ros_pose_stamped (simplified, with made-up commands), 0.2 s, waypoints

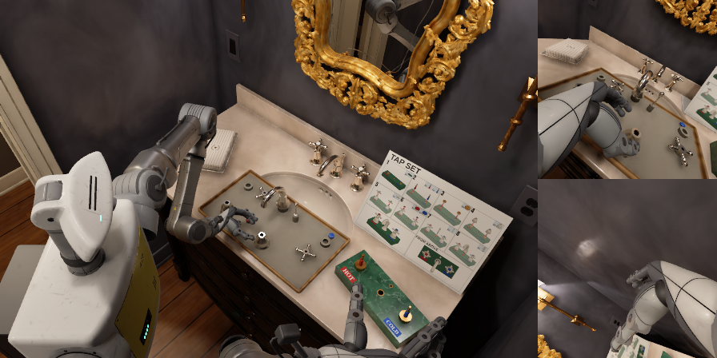R 583 -145 688, 50 86 -13, 86 -51 -3, 104, tips 9 -10 133, 25 112 135, 7 113 135, -11 113 131. L 335 429 90, 81 -8 -58, -1 -99 11, 57, tips 13 -14 134, 26 -88 135, 7 -87 135, -11 -43 71. Base. Camera 402 -435 1288, -1 67 -74, 100 0 -1
right_pose: {position: {x: 0.5829, y: -0.1446, z: 0.6880}, orientation: {x: -0.658, y: -0.366, z: -0.566, w: 0.335}}
right_gripper: {position: 0.1037}
right_thumb: {thumb_x: 0.0088, thumb_y: -0.0100, thumb_z: 0.1331}
right_index: {index_x: 0.0249, index_y: 0.1123, index_z: 0.1349}
right_middle: {middle_x: 0.0065, middle_y: 0.1127, middle_z: 0.1353}
right_ring: {ring_x: -0.0114, ring_y: 0.1131, ring_z: 0.1313}
left_pose: {position: {x: 0.3347, y: 0.4292, z: 0.0900}, orientation: {x: 0.890, y: 0.021, z: 0.453, w: 0.054}}
left_gripper: {position: 0.0572}
left_thumb: {thumb_x: 0.0127, thumb_y: -0.0143, thumb_z: 0.1336}
left_index: {index_x: 0.0260, index_y: -0.0879, index_z: 0.1352}
left_middle: {middle_x: 0.0068, middle_y: -0.0875, middle_z: 0.1352}
left_ring: {ring_x: -0.0107, ring_y: -0.0433, ring_z: 0.0710}
base: {forward: 0.0000, left: 0.0000, turn_left: 0.000}

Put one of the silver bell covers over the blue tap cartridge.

right_pose: {position: {x: 0.5825, y: -0.1443, z: 0.6880}, orientation: {x: -0.658, y: -0.366, z: -0.567, w: 0.335}}
left_pose: {position: {x: 0.3081, y: 0.4390, z: 0.0700}, orientation: {x: 0.883, y: -0.096, z: 0.457, w: 0.054}}
left_gripper: {position: 0.0570}
left_thumb: {thumb_x: 0.0128, thumb_y: -0.0147, thumb_z: 0.1336}
left_index: {index_x: 0.0260, index_y: -0.0880, index_z: 0.1352}
left_middle: {middle_x: 0.0068, middle_y: -0.0868, middle_z: 0.1351}
left_ring: {ring_x: -0.0108, ring_y: -0.0432, ring_z: 0.0711}
